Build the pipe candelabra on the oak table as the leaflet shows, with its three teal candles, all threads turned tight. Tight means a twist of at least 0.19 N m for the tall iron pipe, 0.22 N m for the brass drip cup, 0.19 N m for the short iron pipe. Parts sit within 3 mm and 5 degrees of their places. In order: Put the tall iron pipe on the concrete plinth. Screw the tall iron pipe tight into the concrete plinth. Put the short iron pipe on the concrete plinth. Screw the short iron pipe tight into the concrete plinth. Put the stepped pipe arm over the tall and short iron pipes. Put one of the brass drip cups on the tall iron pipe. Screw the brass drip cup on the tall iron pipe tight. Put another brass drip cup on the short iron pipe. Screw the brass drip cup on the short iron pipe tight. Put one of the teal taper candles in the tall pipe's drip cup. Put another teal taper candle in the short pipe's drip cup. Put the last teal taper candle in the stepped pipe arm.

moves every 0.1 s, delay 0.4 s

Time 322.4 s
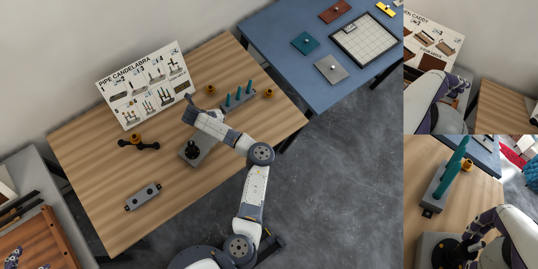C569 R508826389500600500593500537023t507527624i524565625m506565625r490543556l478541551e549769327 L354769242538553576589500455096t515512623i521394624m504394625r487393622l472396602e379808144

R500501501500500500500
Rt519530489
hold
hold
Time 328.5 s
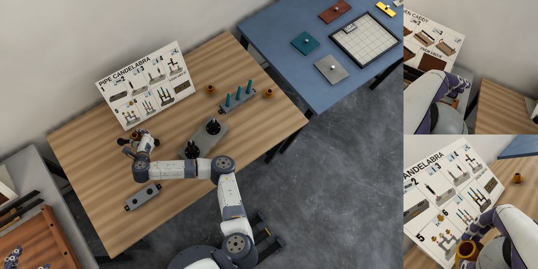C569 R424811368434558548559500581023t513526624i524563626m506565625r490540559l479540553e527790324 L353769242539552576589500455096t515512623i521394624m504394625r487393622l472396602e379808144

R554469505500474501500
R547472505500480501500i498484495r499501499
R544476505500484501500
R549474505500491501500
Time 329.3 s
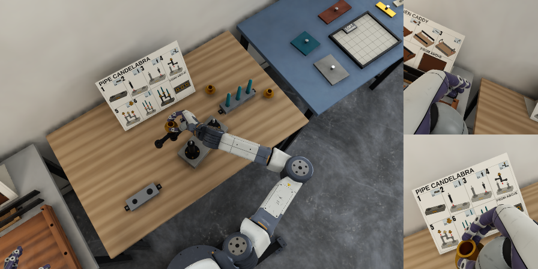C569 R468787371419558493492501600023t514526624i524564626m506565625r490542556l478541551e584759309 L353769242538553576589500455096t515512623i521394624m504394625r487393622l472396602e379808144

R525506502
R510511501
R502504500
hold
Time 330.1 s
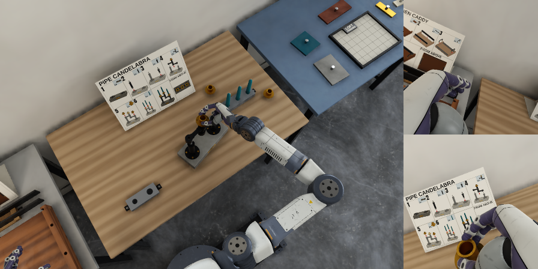C569 R496780374419558493491500600023t515526624i524564626m506565625r490543556l478542551e596750294 L353769242538553576589500455096t515512623i521394624m504394625r487393622l472396602e379808144

hold
hold
R500498499500499500500
R498498500501496498500
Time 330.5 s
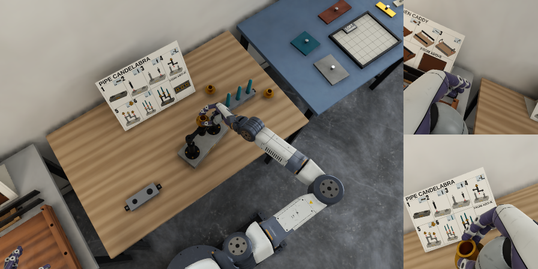C569 R496780374419558493491500600023t515526624i524564626m506565625r490543556l478542551e596750294 L353769242538553576589500455096t515512623i521394624m504394625r487393622l472396602e379808144

R497499500502494496500
R498501500502495497500
R499503500
R500504499
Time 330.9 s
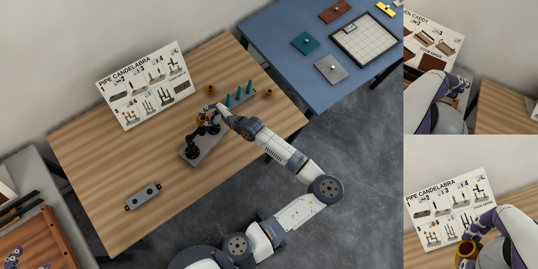C569 R496780373419558492490500599023t515526624i524564626m506565625r490543556l478542551e596751294 L354769242538553576589500455096t515512623i521394624m504394625r487393622l472396602e379808144

R501504499
R501504499
R500504499
R500503500
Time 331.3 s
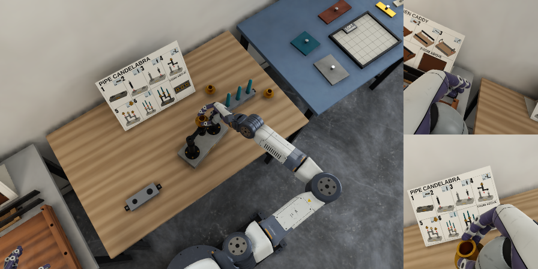C569 R495781374422561488484498599023t515526624i524564626m506565625r490543556l478542551e595751296 L353769242538553576589500455096t515512623i521394624m504394625r487393622l472396602e379808144

R500503499
R500504499
R500504499
R500504500
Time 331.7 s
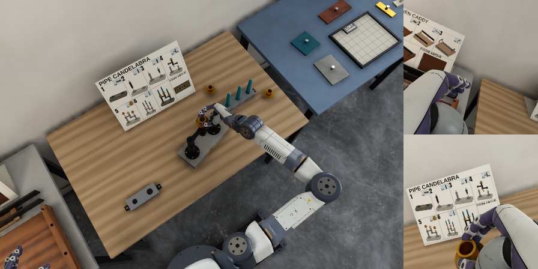C569 R495783374422561488484498599023t514526624i524564626m506565625r490543556l478542551e595751296 L353769242538553576589500455096t515512623i521394624m504394625r487393622l472396602e379808144

R500503499
R500503499
R501503499
R500504499
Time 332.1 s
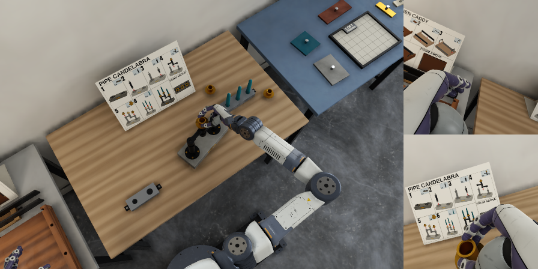C569 R495786373422561488484498599023t515526624i524564626m506565625r490543556l478542551e595751296 L354769242538553576589500455096t515512623i521394624m504394625r487393622l472396602e379808144

R500504499
R500504499
R500503500
R500502499t507530489i497483494m499488496
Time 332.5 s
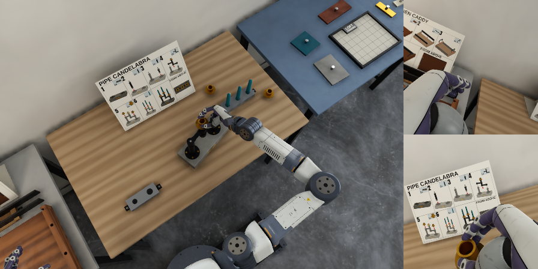C569 R495788373422561489484498599023t514526624i524564626m506565625r490543556l478542551e595752296 L353769242538553576589500455096t515512623i521394624m504394625r487393622l472396602e379808144

hold
R500500499
hold
R500499500
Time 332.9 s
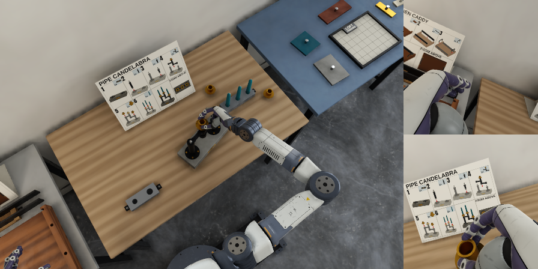C569 R495790374421561489484498599023t515526624i524564626m506565625r490543556l478542551e595752296 L354769242538553576589500455096t515512623i521394624m504394625r487393622l472396602e379808144

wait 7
Rt505529489
R500500500t503515496i499491497m500494498
R500501499500501500500t501500500i500499500m500499500
Rt500498500i500502500m500502500
Rt500496500i500504500m500504500
Rt500491500i500512499m500510500r500499502l500499501
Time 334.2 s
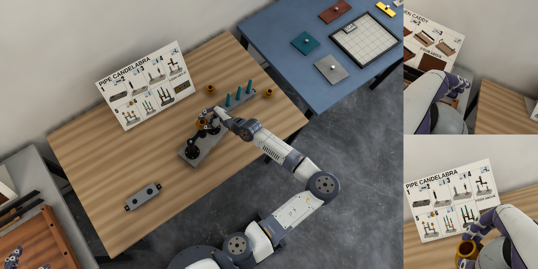C569 R495790374421561489484498599024t515526624i524564626m505565625r490543556l478542551e595752296 L353769242538553576589500455096t515512623i521394624m504394625r487393622l472396602e379808144

R500501500t500489500i500516499m501514500r500496504l501497503
Rt500493500i500510499m501508500r500499505l501498505
Rt500498500i500503500r500499503
R504497501r500501505l500500502
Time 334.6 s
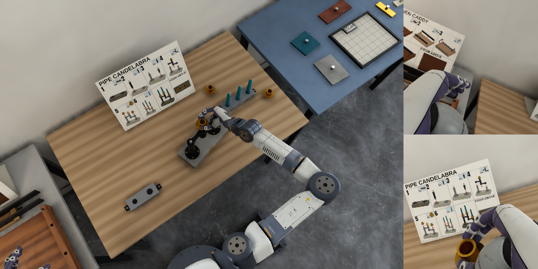C569 R495790373421561489485498599034t515521624i524569626m505570625r490543556l478541551e595752296 L353769242538553576589500455096t515512623i521394624m504394625r487393622l472396602e379808144

R513489502i500499500l500500502
R524481503
R532475504r500500502l501500502
R533475504500499500500
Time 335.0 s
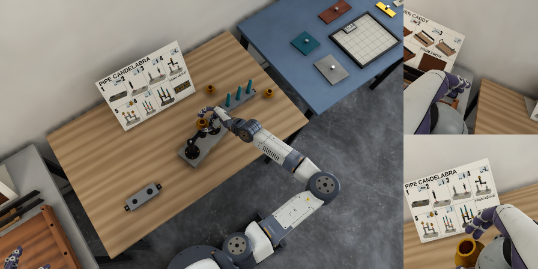C569 R496790373421561489485498599049t514515624i524579625m506579625r490541561l479539556e595752296 L353769242538553576589500455096t515512623i521394624m504394625r487393622l472396602e379808144

R528478504r500499501l500500502
R519484503r500499501
R508493501l500500501
hold
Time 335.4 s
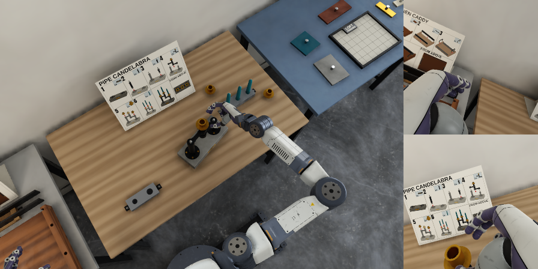C569 R510779375422561489484498599049t515515624i524578625m506578625r490541565l479539558e599749290 L354769242538553576589500455096t515512623i521394624m504394625r487393622l472396602e379808144

hold
hold
hold
R500500501
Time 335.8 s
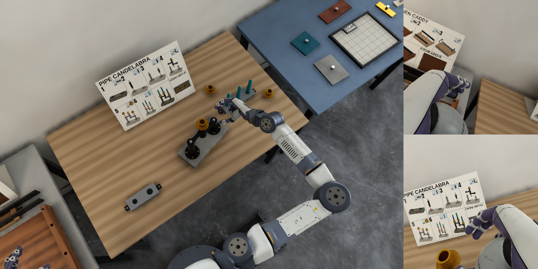C569 R513776376422561489484498599049t515515624i524578625m506578625r490540566l479539559e600748288 L353769242538553576589500455096t515512623i521394624m504394625r487393622l472396602e379808144

R500501501
R500501501
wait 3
B500494500
B500484500
B499471501
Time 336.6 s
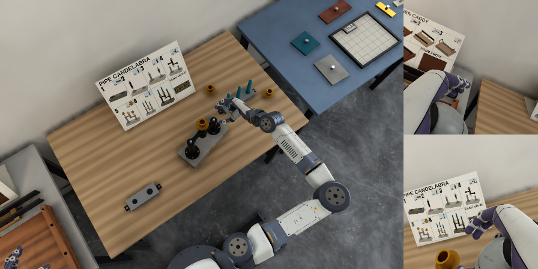C569 R513777376422561489484498599049t515515624i524578625m506578625r490540566l479539559e600748288 L353769242538553576589500455096t515512623i521394624m504394625r487393622l472396602e379808144

B498459501
B499449501
B499442501
R501501502 B498438501
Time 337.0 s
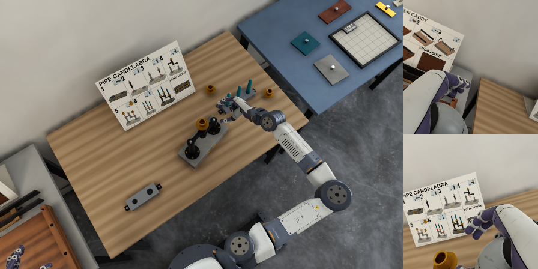C569 R517776379422561489484498599049t515515624i524578625m506578625r490540566l479539559e605748292 L357769245539552576589500455096t515512623i521394624m504394625r487393622l472396602e384808148

B497436501
B498436502
B499440502
B498445501
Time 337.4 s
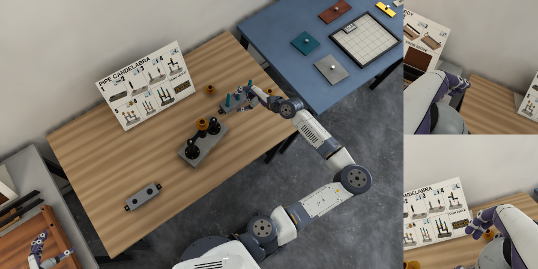C569 R537777394422561488484498599049t515515624i524578625m506578625r490540566l479539559e624748306 L378769259538553576589500455096t515512623i521394624m504394625r487393622l472396602e404808161

B498452501
B498463501
B499474500
B500486500
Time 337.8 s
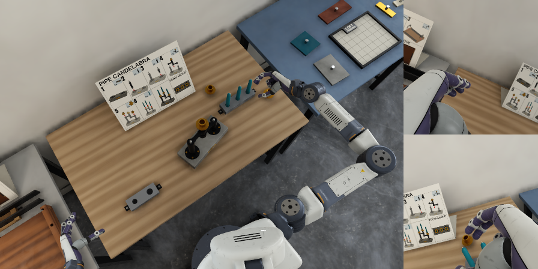C569 R559777409422561488483498599049t515515624i524578625m506578625r490540566l479539559e646748321 L400769273538553576590500456096t515512623i521394624m504394625r487393622l472396602e426808176

hold
hold
hold
hold
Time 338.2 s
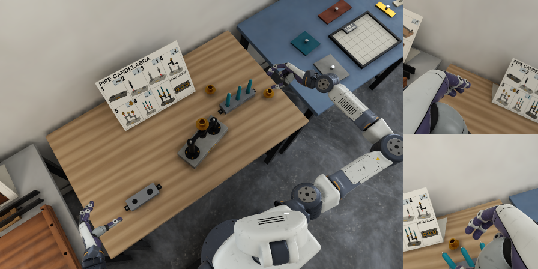C569 R569777416422561488483498599049t515515624i524578625m506578625r490540566l479539559e656748328 L411769280537553576590500456096t515512623i521394624m504394625r487393622l472396602e437808183

hold
hold
hold
hold
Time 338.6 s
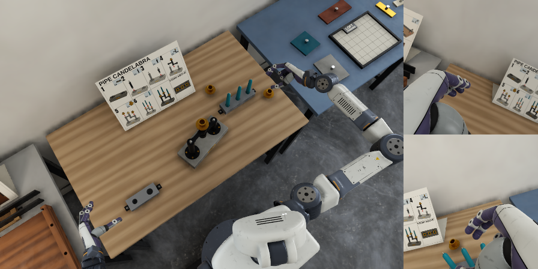C569 R568776415422561488483498599049t515515624i524578625m506578625r490540566l479539559e655748328 L410769279538552576590500456096t515512623i521394624m504394625r487393622l472396602e436808182

R490506504501497494500t501501500
R479514510503494487500t501506500i500498500m500498500r500500499
R468523516504490481500t500501500i500500501m501500500r500500501
R461528519506488477500t500505500i500497500m500497500r500500499
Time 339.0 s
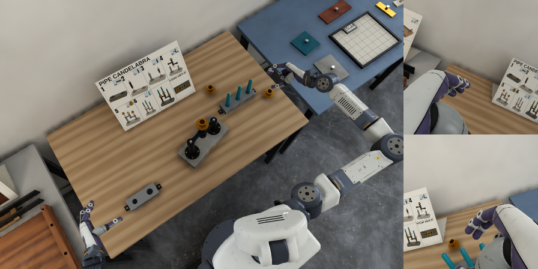C569 R568776415422561488483498599049t515515624i524578625m506578625r490540566l479539559e656748328 L410769280538553576590500456096t515512623i521394624m504394625r487393622l472396602e436808182

R454531520508487473500t500498500i500499500m500500501r500500501
R452532521511486472500m499500500
R449534521513485471500i500501500m500501500e442519543
R450535521514486473500e441513536
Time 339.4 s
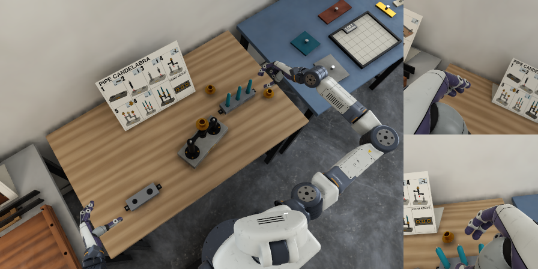C569 R557786421442580483469498595044t515518624i524578626m507577625r490540566l479539559e645755343 L410769280538553576590500456096t515512623i521394624m504394625r487393622l472396602e436808182

R450535520513488477500e442510529
R452537520511490482500e442512523
R454537521507494489500
R455538521
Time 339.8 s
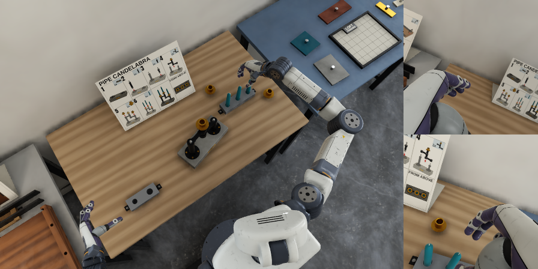C569 R537801430482598490449499586046t515516624i524577625m506577625r490540567l479539559e622764361 L410769280538553576590500456096t515512623i521394624m504394625r487393622l472396602e437808182

R457539521
R461538519501500500500
R471534514
R482528509
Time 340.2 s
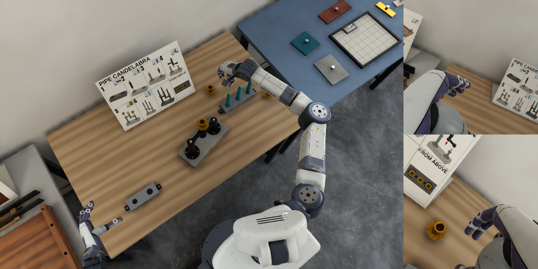C569 R518817440500600499441501581046t515516624i524577625m506577625r490540567l479539559e597769369 L410769280538553576590500456096t515512623i521394624m504394625r487393622l472396602e437808182

R493517505
hold
hold
hold
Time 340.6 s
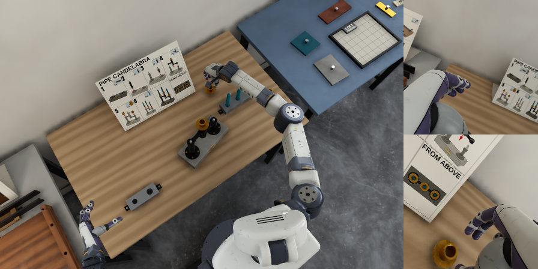C569 R505831446501600499441501581046t515516624i524577625m506577625r490540567l479539559e577775369 L410769280538553576590500456096t515512623i521394624m504394625r487393622l472396602e437808182

R500511500
R500522500
R500526500
R500524500
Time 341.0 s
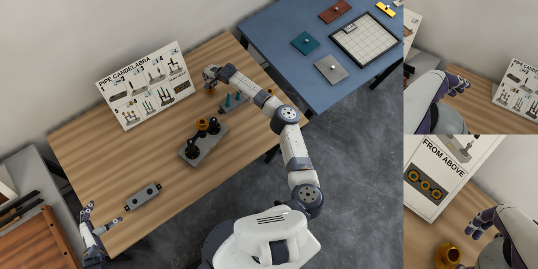C569 R504833446500600499441500581046t515516624i524577625m506577625r490540567l479539559e576776369 L410769280538553576590500456096t515512623i521394624m504394625r487393622l472396602e437808182

R500521499
R500518499t500506500i500494500m500494500
R500511500t500512500i500488500m500488500
Rt500512500i500488500m500488500
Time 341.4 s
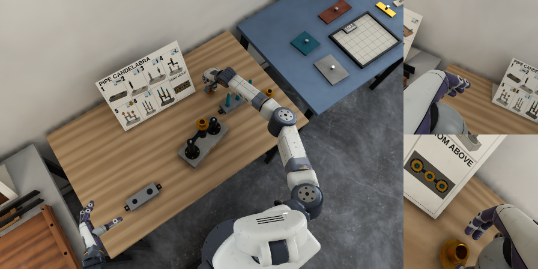C569 R504843446500600499441501581046t515516624i524577625m506577625r490540567l479539559e574780367 L410769280538553576590500456096t515512623i521394624m504394625r487393622l472396602e437808182

Rt500511500i500494500
Rt500498500i500494500
Rt500506498i499496499m500497498r500500499
Rt501513496i499493498m500493497r500500497l501500498
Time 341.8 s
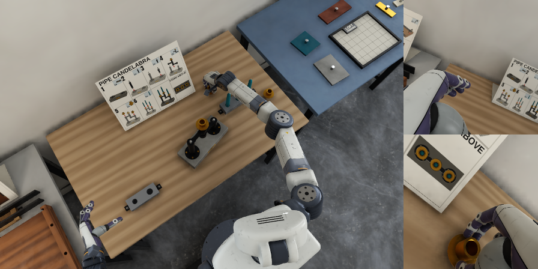C569 R504848446500600500441500581027t515525625i524567626m506567626r490540567l479539559e572782366 L410769280538553576590500456096t515512623i521394624m504394625r487393622l472396602e437808182

R500499500t502521494i499493497m500492497
R500490500t502519494i499492497r500500497l501501497
R500480500t502519494i498490497m499491497r500500497e508489505
R500475500t502518495r500500497l501500497e510487505
